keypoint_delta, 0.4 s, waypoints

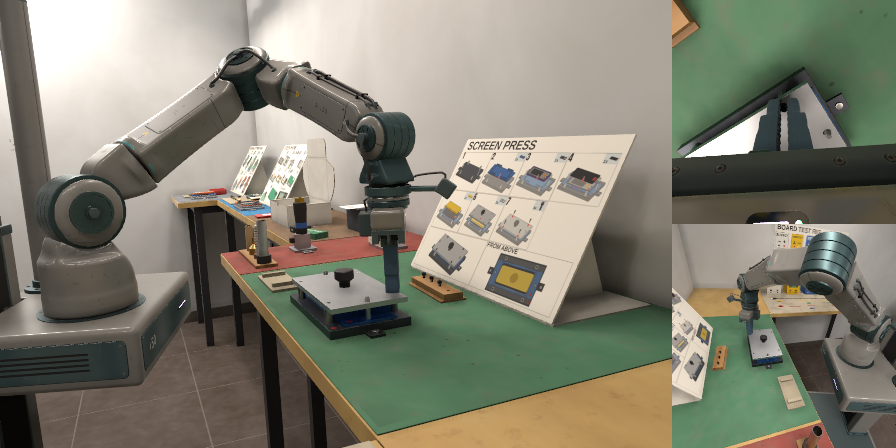R 74 225 806, 1 100 0, -14 0 -99, 6. Base. Camera 283, -1 16 99, 100 6 0

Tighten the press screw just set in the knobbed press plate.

R500500500499500494502500506 B501500499
